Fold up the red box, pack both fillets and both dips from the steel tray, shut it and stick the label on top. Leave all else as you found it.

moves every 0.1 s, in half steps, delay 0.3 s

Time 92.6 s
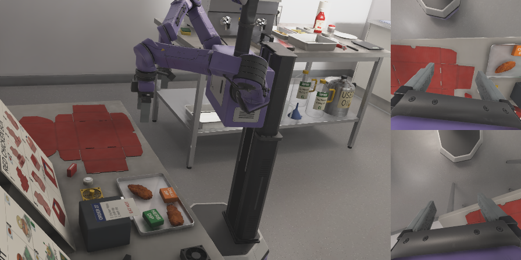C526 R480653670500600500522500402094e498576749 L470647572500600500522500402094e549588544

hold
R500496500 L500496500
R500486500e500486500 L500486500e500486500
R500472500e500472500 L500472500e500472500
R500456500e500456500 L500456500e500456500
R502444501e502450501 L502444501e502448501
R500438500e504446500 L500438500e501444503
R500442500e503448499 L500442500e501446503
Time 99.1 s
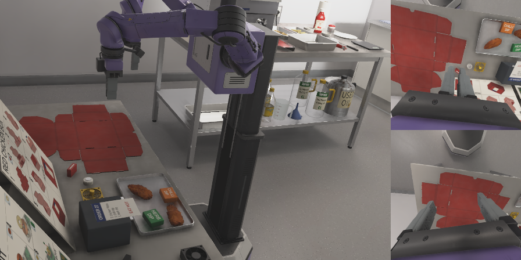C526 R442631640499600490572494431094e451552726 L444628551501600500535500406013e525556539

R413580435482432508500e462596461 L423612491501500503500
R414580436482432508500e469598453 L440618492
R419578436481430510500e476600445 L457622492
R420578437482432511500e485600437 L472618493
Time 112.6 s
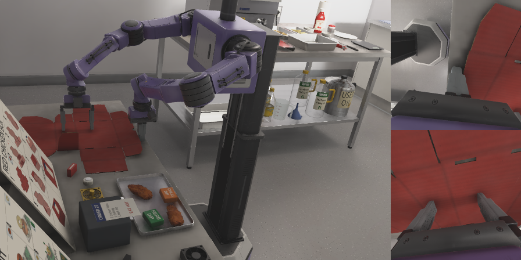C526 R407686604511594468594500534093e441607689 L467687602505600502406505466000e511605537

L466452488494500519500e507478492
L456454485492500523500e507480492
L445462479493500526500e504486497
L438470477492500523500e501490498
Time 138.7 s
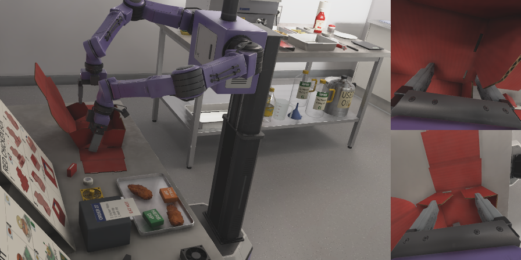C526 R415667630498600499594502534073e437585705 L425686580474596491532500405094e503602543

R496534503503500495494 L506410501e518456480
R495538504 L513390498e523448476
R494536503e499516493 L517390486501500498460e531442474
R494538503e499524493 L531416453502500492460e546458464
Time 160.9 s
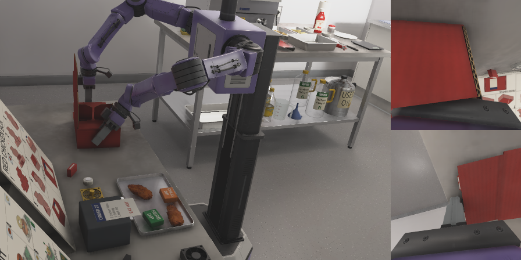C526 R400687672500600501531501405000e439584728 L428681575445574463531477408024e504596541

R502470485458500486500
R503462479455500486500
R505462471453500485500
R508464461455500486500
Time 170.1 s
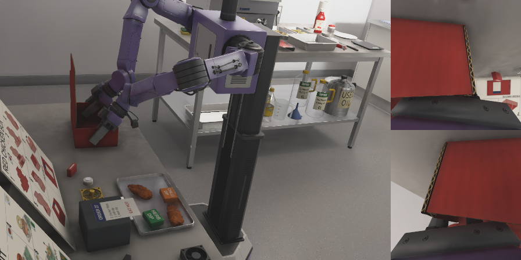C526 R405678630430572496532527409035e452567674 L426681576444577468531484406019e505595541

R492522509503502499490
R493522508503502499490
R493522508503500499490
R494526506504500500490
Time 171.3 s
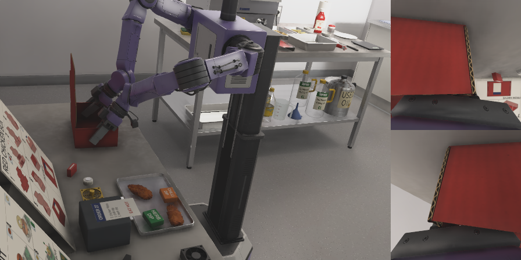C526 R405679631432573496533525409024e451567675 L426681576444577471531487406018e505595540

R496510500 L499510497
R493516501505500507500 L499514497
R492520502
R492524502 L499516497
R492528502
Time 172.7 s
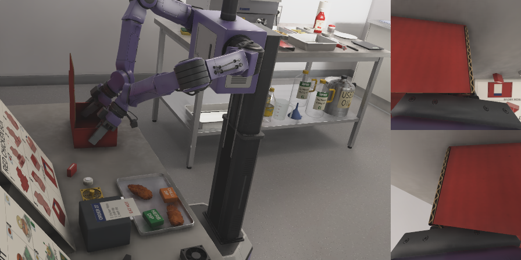C526 R404680631432573494533523409023e451568676 L425681576444578473531489406017e506595540

R497512501
R496516503
R496520503
R494524503
hold
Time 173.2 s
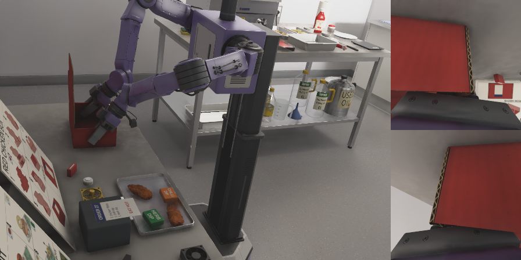C526 R404680630432573493533523409022e451568676 L425681576444578473531490406017e506595539

R494524503503500502508
hold
hold
R494522503503500502500
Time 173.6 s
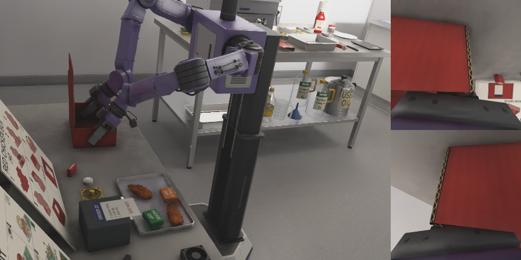C526 R404680630432573493534523409022e451568676 L425681576444578473531490406016e506595540

R494520503503500502510
R494522503
hold
L497506496494500499500
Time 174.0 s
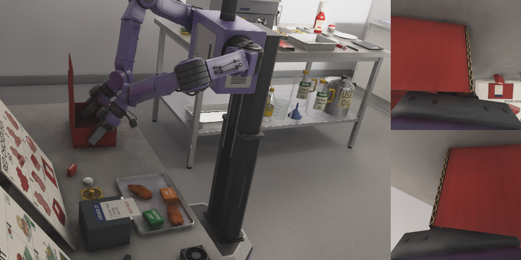C526 R404680631432573494534523409024e451568676 L425681576444578473531490406016e506595540

hold
R493518501497500505491
hold
hold
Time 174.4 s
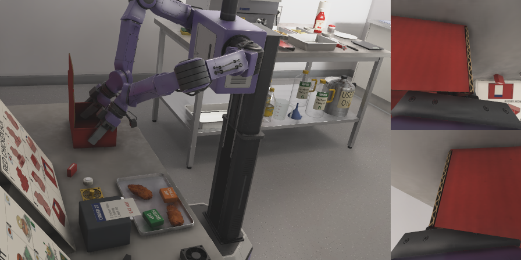C526 R404681631433574495534525409034e451568675 L425681576444578473531490406016e506595539

hold
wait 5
R493506501499502506517 L489500491494500499526
R496494500500502504500 L485490489
R504478500496504495500 L492474493497498494500
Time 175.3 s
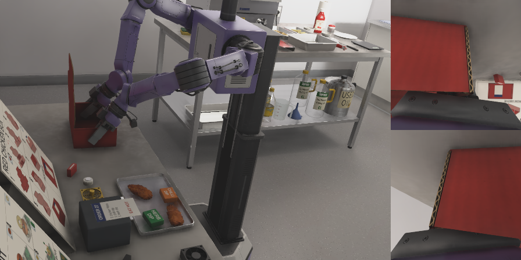C526 R404681631433574494535524409025e451568676 L425681576444578473531490406016e506595539

R516460500490504485500 L509458505500496488500
R530434508484506471500 L528432511512494479500
R537414516482506462500e498424593 L543414510521494471538e532446479
R529404523480510454500e495432621 L559410489527494467500e561450461
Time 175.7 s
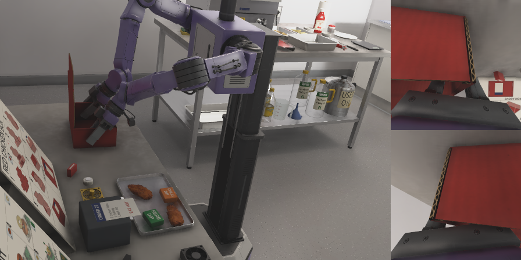C526 R405678631436577494534521408042e451565678 L424678575447580472532488406042e506592539

R513406526478512449500e485460643 L573428463526496469500
R495420525474520440500e472502649 L587460434520498477500
R483436522470528435500e463540644 L594488417511498484500
R474448522467534431500 L601506410505498487500
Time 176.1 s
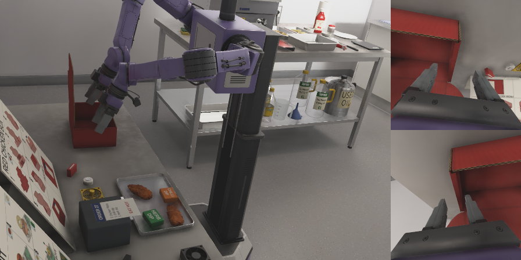C526 R410662635457589488531502405042e450553697 L434663574462591482533495406080e515584534

R470454525466534430500 L602510408504498489500
R468454524466534430500 L604508409503498490500
R468454524466536430500 L604510409503498490500
R468454521466536430500 L605510407503498490500
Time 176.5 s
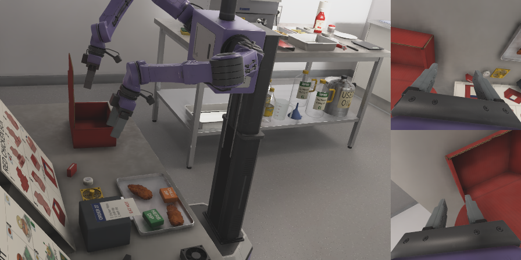C526 R406652638491596475509476403042e445561719 L451662560470594487533498406080e536585525

R467454523466536430500 L605510407503498490500
R467456523467534431500 L603510406503498490500
R467454523467534431500 L602510408503498490500
R466454515467536431500e487562502 L602510408501500489500
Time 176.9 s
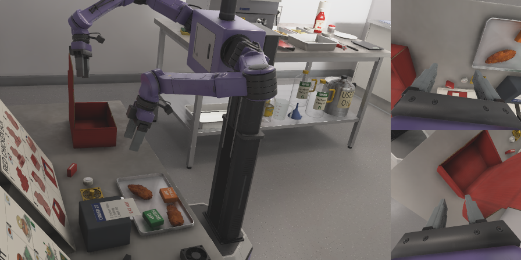C526 R401644642523586454474460412042e442572727 L469663544475596489534498406080e560590523

R466452508466536430500 L603510411502498492500e601540540
R468452500466536430500 L596508414502498492500
R467452493466536430500 L590508420502498492500
R468454484468536430500 L576506430
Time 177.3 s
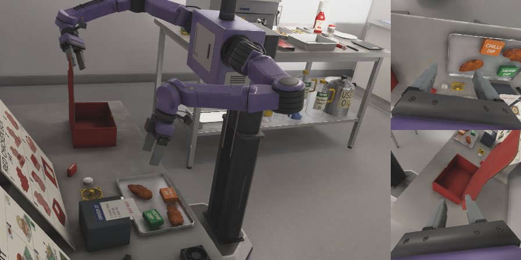C526 R395636645542561432440462430042e440582728 L486664528480597491534498406080e581599528

R468454480468536430500 L562506446501500494500
R470456476467534431500 L537504466
R473460478471532438500 L518504485
R480474487478522458500 L505502496
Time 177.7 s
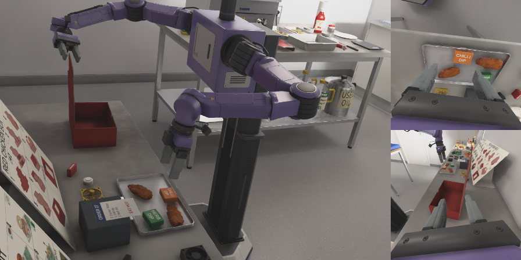C526 R389627643543527414415482451042e438591726 L500665515483598492534498406080e592602535

R490486494489512478500
hold
hold
hold
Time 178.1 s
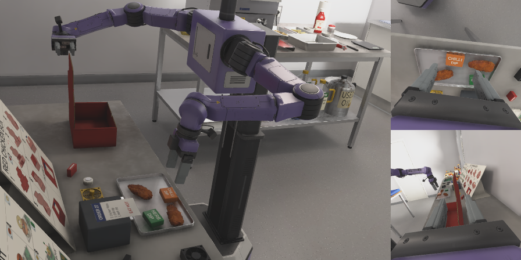C526 R385622641534503406406502466042e439596728 L503666513484598492534498406080e593603536

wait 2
L502498501
R502498501 L504496500
R504498500 L508494502
hold
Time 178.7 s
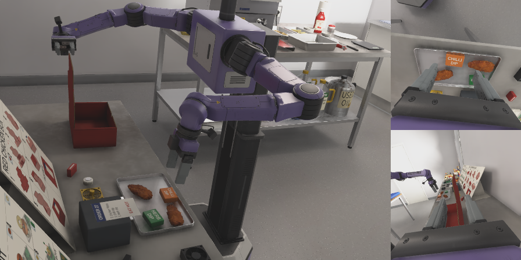C526 R385622641534502406406503466042e439596728 L503666513484598492534498406080e593603536

hold
hold
hold
L489534499503494499494
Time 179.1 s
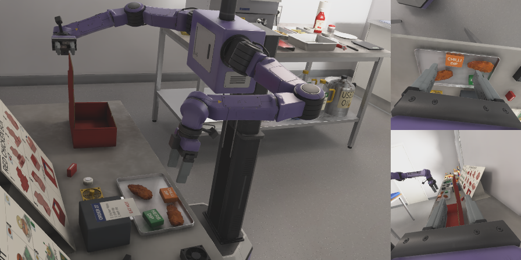C526 R386621640534502406406503466042e439596729 L504665514484598492535498406080e594603536

L479568497503490499500
L475588495503490499500
L481580494
L487564495
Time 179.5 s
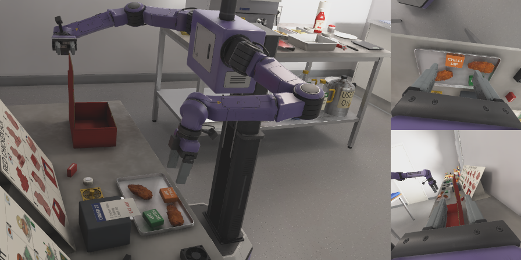C526 R386621641534502406406503466042e439596729 L502670513485599493537499407074e592602535

L493546496
L496526500
hold
hold
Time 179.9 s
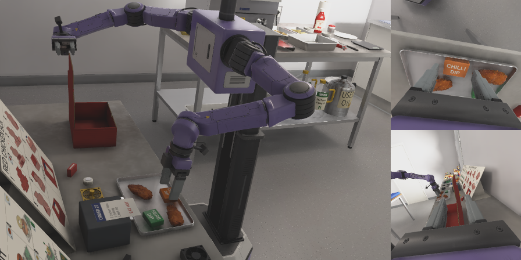C526 R386621640534502406406503466042e439596729 L499682512485599493539499408074e585600531

L502500501500500500493
hold
L500500500500500500493
L500500500500500500493
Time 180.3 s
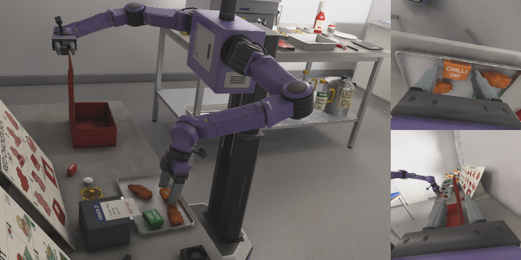C526 R386621641534502406406503466042e439596729 L499684512485599493539499408071e585600530

L500500500500500500493
L500500500500500500493
L500500500499500502493
hold
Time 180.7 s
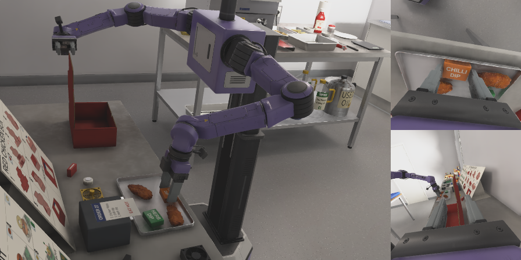C526 R386621641534502406406503466042e439596729 L499684512485599493539499408057e585600530

L500500500500500500493
hold
L500500500
hold
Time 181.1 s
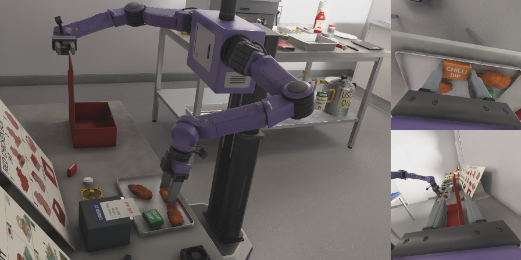C526 R386621641534502406406503466042e439596729 L499684512484598493539499408056e585600531

hold
hold
hold
L502500501
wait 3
L501480498
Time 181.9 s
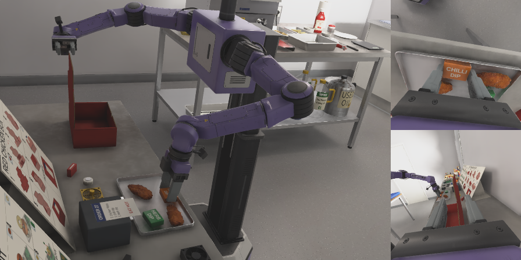C526 R386621641534502406406503466042e439596729 L499684512485599493539499408056e585600531

L499456502
L494426510
L487410523
L476402544
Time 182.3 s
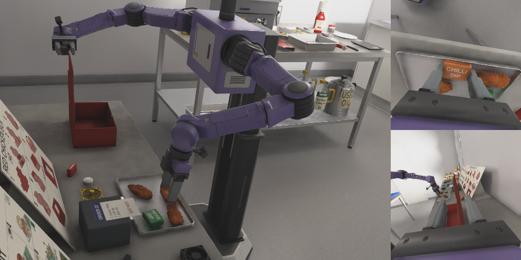C526 R386622640534502406406503466042e439596729 L499681512485599493539499408056e586601531

L462404564500502500500
L446418580
L431436590
L418460594503502499500
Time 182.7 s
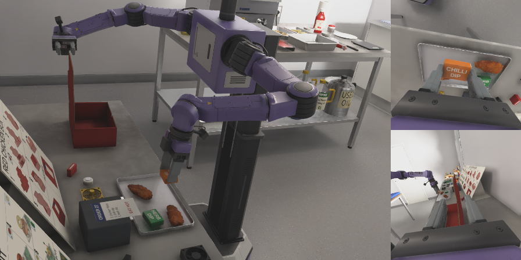C526 R386621641534502406406503466042e439596729 L496665519484598492539499408056e587601532

L409480593
L404492593502504501500
L404498593
L404498593
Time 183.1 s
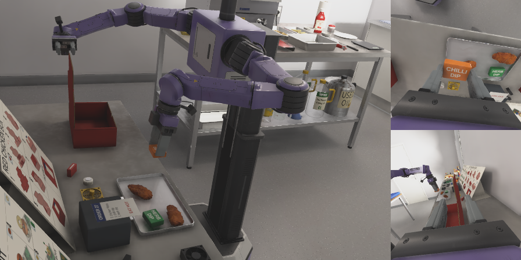C526 R386621641534502406406503466042e439596729 L484656533485599493538499408056e578597527

L404498593
L402498594502502501500
L402500594
L403500592501504503500e370478535
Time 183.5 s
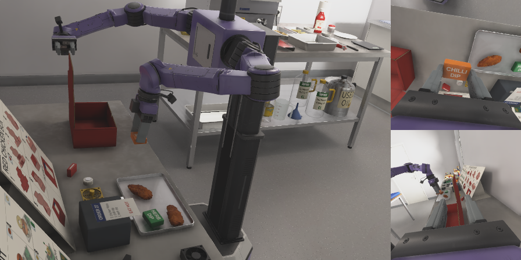C526 R386621640534502406406503466042e439596729 L465655551485599493537499407056e550586523

L404498593e380484543
L404498593e380490555
L403498592502502501500e384492564
L403498592e392496570
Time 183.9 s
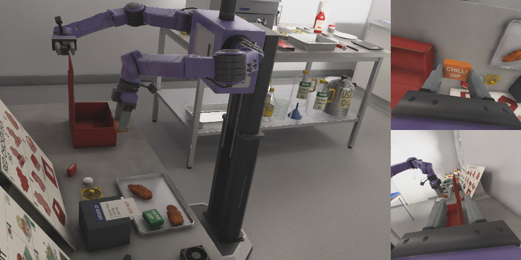C526 R386622641534502406406503466042e439595729 L448655567485599493535499407056e526581528

L403498592e396502579
L403500592501502503500e405508584
L405504591e411518590
L409526584
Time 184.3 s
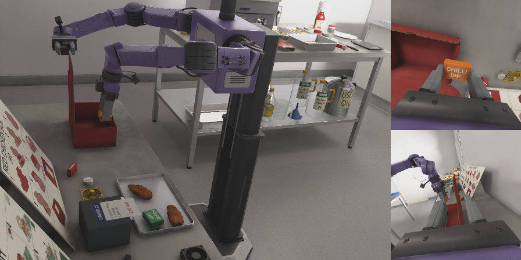C526 R386622641534502406406503466042e439595729 L431655584485599494535499406056e506580541

L421552572501502503500
L444584547
L469604522e474562538
L489606503e489562519
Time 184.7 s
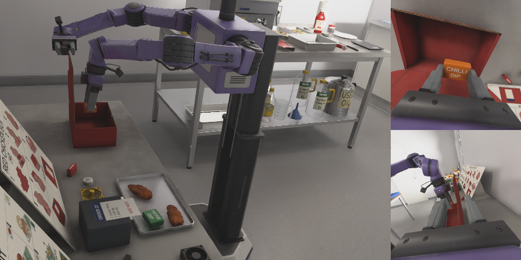C526 R386621641534502406406503466042e439596729 L415659599485599494534499406056e491584557

L497594496e493558512
L498572495
L499554497
L498532499
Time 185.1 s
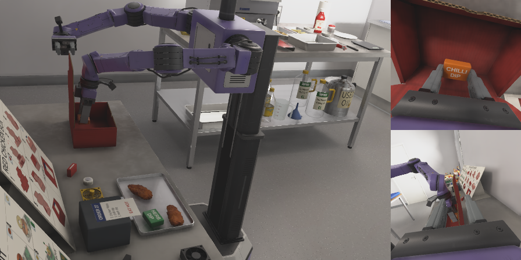C526 R386622640534502406406503466042e439596729 L412677602485599494534500406056e487595563

L499514497499500502510
L499502497499500502508
L501496498
L503478499
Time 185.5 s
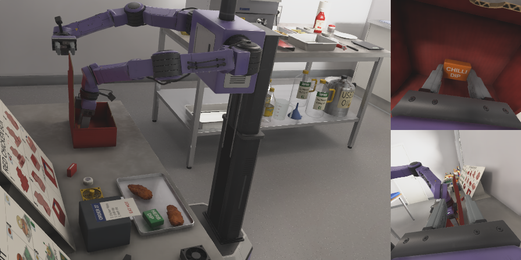C526 R386622641534502406406503466042e439596729 L411684602484599494533500406066e487598565

L502456501
L502424501e504462484
L506402497
L521394479
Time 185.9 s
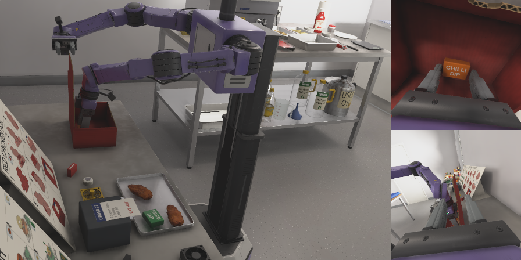C526 R386622641534502406406503466042e439596729 L411681602484598494533500406064e487596564

L539402455
L557434427501498498500e557454422
L572464405501496498500e574474408
L581490392e585492405
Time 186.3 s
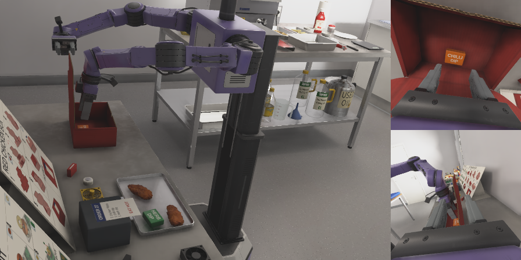C526 R386622641534502406406503466042e439596728 L414663599483598494533500406064e491586557

L583496388499496497500e589490415
L585500389499496497500e598498419
L585500389499496497517e599500429
L583504388499496497500e605508435
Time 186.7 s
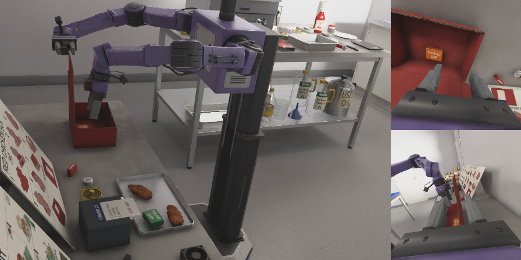C526 R386621641534502406406503466042e439596729 L426659584483598494535500406064e501582545

L581506387499496497500e606512445
L580510386500496500500e609518453
L578512385500496500500e608522462
L578514385498496499500e608520471
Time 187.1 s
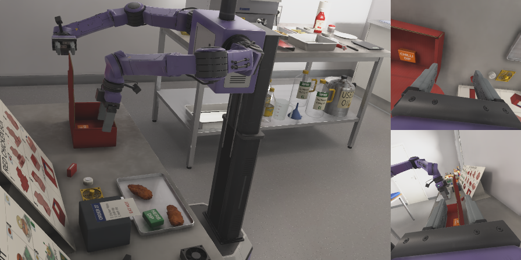C526 R386621641534502406406503466042e439596729 L442659562484598493537500407081e523583529

L578514385499496497500e606524479
L577512387499494497500
L577512387
L579514388498496499500
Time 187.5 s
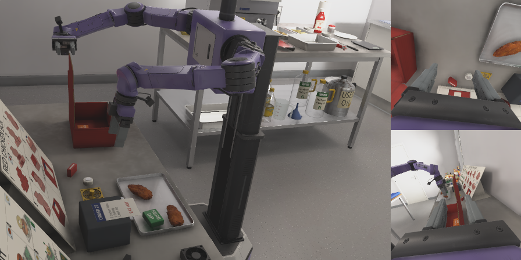C526 R386622641534502406406503466042e439596729 L455661542484598493539500408081e543587523

L580514386500496500500
L577512387500496500500
L577512387500496500500
L576512389498496499500
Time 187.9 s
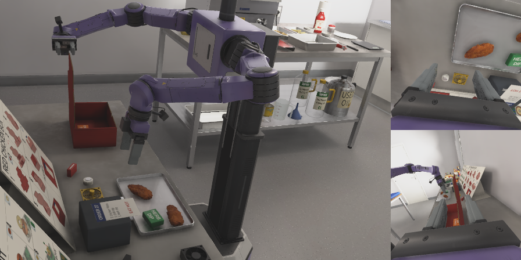C526 R386621641534502406406503466042e439596729 L469663522484598493542500409081e560591523

L576512389498494499500
L570510395
L565510404
L557510419498496499500
